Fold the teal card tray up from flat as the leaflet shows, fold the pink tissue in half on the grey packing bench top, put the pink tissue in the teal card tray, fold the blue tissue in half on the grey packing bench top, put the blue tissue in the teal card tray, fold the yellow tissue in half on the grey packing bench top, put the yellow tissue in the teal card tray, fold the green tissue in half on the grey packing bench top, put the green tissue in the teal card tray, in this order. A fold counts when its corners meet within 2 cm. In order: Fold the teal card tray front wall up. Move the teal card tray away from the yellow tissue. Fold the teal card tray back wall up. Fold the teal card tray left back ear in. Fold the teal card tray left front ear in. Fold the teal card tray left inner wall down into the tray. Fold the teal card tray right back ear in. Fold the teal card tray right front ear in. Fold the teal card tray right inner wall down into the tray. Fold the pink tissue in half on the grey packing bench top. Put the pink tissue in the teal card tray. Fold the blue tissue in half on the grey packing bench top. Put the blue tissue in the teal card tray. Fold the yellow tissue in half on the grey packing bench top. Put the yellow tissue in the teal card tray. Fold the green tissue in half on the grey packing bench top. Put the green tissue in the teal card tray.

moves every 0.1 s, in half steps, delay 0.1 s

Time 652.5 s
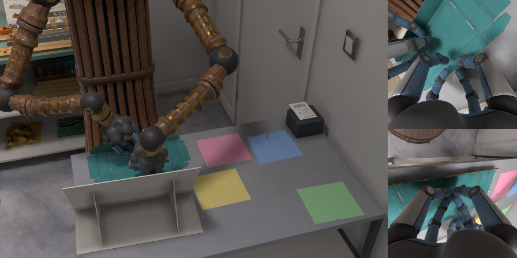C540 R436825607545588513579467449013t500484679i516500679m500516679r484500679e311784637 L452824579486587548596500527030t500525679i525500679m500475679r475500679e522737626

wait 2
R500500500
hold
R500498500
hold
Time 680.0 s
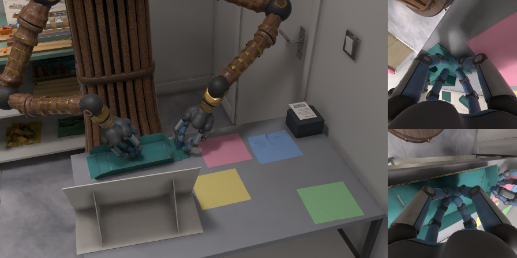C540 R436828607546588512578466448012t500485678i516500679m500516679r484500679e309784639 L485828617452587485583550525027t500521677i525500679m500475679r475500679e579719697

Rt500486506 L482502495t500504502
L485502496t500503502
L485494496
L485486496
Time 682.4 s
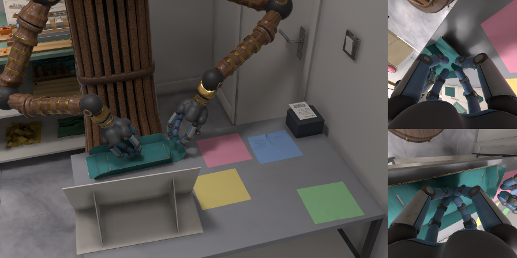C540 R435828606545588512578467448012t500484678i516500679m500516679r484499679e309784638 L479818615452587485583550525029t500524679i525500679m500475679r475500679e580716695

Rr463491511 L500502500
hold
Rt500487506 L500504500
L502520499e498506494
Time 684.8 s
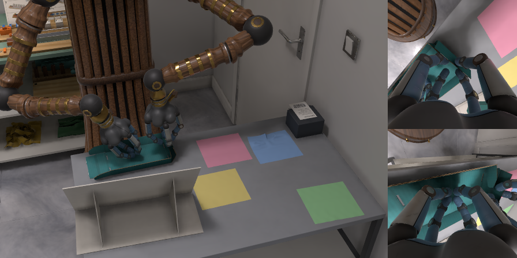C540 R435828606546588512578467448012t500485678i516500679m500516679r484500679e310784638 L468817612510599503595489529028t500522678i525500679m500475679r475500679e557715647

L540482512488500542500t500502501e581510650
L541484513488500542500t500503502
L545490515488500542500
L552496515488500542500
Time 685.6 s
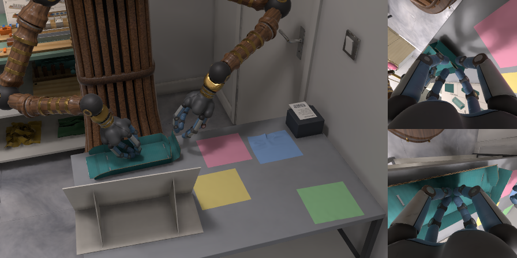C540 R435828606545588512579467448012t500485678i516500679m500516679r484500679e309784638 L486812618448584485579554529028t500523679i524500679m500476679r476500679e580722709

L517572503555418530500t500497499i497500499m500504498r503500499e482556534
L504562502547432526500t500490495i486500493m500515492r514500493e481552522
L498532501526464514500t500500501i499500501m500500501r501500501
L498508501t500496498i495500497m500505497r506500497
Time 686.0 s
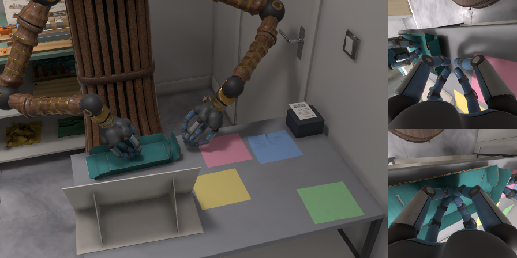C540 R435828606545588512579467448012t500485678i516500679m500516679r484500679e309784638 L490825618438577481535548580012t500516677i517500676m500485676r484500676e577733718

Lt500505503i506500504m500493504r494500504
L500500500499500498500
hold
hold
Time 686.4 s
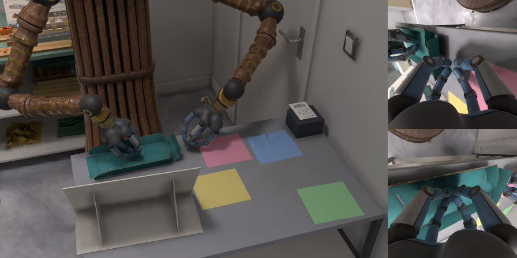C540 R435828606545588512579467448012t500485678i516500679m500516679r484500679e310784638 L490826618438576481531545584016t500518678i518500678m500483678r483500678e576734718

L477496494t500501500r499500500
L456494489r499500500
Rr463494511 L452490487499500506500
L459486487496500512500
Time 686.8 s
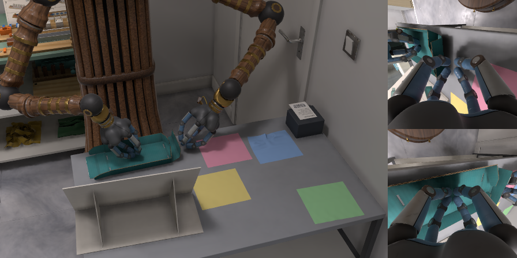C540 R435828606545588512579467448012t500485678i516500679m500516679r484500679e310784638 L486826617438577481531545584019t500520679i519500679m500481679r481500679e576735715

L464488491492500520500
L470490492490500528500m500499500
L469490490490500531500
L466490489490500528500e463562528
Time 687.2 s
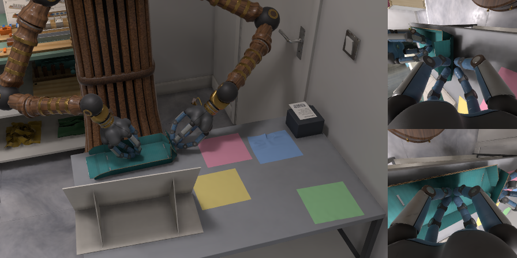C540 R435828606545588512579467448012t500485678i516500679m500516679r484500679e310784638 L478823615428566478524553581019t500520679i519501679m500481678r480500679e572744719

L469494490495498518500i502499501e475538510
L474498491e489516495
L484506494498500501500i501499500e495508493
L494512499
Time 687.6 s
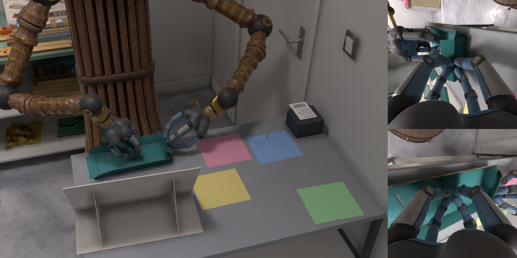C540 R435828606545588512579467448012t500485678i516500679m500516679r484500679e310784638 L472820613420554475515559579020t500520679i520500679m500480678r481500679e567752722

L500516500
L501516502i499501500
hold
Li497503499m498502500
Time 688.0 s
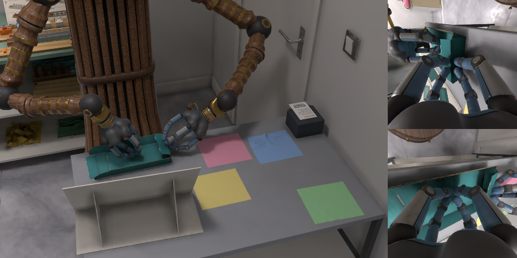C540 R435828606545588512579467448012t500485678i516500679m500516679r484500679e310784638 L471823613420554475515560579022t500520679i522498679m502479679r481500679e565754722

Li497504499m497503499
Rr463495511 Li497505498m497504499
L500506500i496505498m496504499
L500510500i496505498
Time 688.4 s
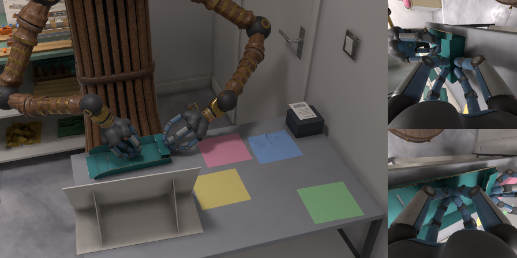C540 R435828606545588512579467448012t500485678i516500679m500516679r484500679e310784638 L471823613420554474515560579022t500520679i522497680m502478680r481500679e565755722

L500512500i496505498m496504498
Li495506498m495505498
L501510502
hold
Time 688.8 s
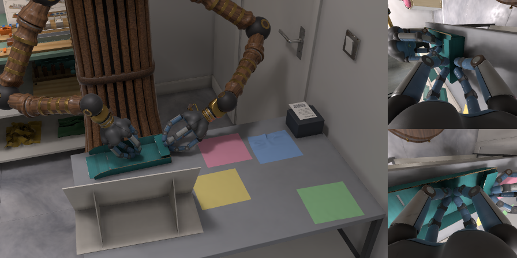C540 R435828606545588512578467448012t500485678i516500679m500516679r484500679e310784638 L471824613419553474515560578022t500520679i522498679m502478680r481500679e565755722

Li494507497m494506497
R503530501
R503512501 Li493508497m493507497
R506492498502498496500t500495504i497500500m500497500r484497508
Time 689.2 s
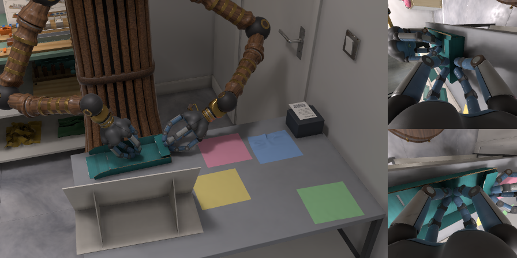C540 R435828606545588512578467448012t500485678i516500679m500516679r484500679e309784638 L471824613419553474515560578022t500520679i522498679m502479680r481500679e565755722

R516472489507494478500t500504501i495500500m500495500r501500502 Li493508497
R532458483512492458500t500511498i495500500m500495500r510503498 Lm493506497r499500501
R548452496516494445500t500511497i494500500m500494500r517503495 Li492507497m492506497
R562458513518498444500t500508498i494500499m500494499r513501496 Li492507497r498499501
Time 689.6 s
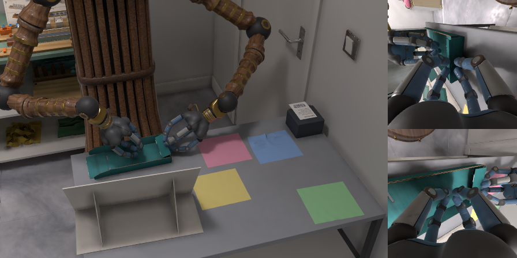C540 R440822604557580518575458449007t500486681i513500679m500513679r481499682e309785640 L471824612419553475515560579020t500520679i521500679m502480679r481501679e565755723

R567476520511500463500i493500499m500494499r508500498
R562496520t500513493i483500490m500483490r519500489e544526518
R541514513t500523485i469499478m500468478r533500477 Lm493506496
R517522508499502498500t500526483i465499474m500464474r537500473 Li493507496r499498500
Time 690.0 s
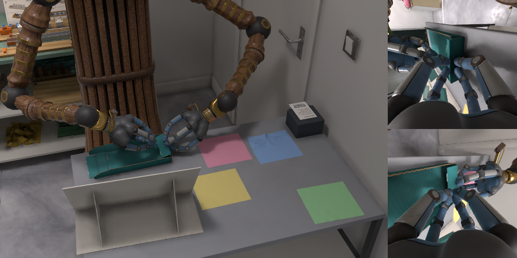C540 R454816608575561524563444445001t500490680i511501681m500511681r488500681e316791648 L471823613419553474515560579020t500520679i520500679m500480679r480501679e565755723

R502524503t500519488i474500482m500474482r527500481
R499520503t500512493i484500490m500483490r518501489
R500518500t500505497i493501496m499493496r509501495
R501516502t500504497i495501497m499494496r507501496
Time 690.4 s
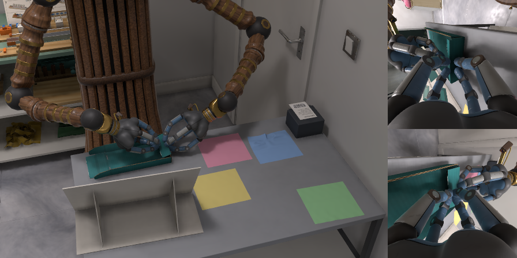C540 R457821609576560524562444445000t500491680i510501680m499510680r489500680e317792649 L471824613419553475515560579021t500520679i520500679m500480679r480501678e565755723

R501510502t500504497m499494496 Lm493507497r500498501
R498504501
Rr507500496 Lr500497501
hold
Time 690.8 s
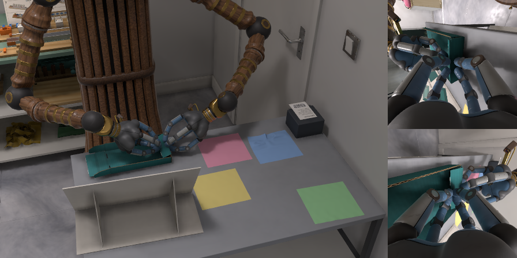C540 R457823609576560524562444445002t500490679i511501680m499512680r488501681e317792650 L471824613419553474515560579020t500520679i520500679m500480679r480501678e565755723

Rm500493496 Lr499497501
Ri495501496 Li492507497
Rt500504497
R497500499r507500496
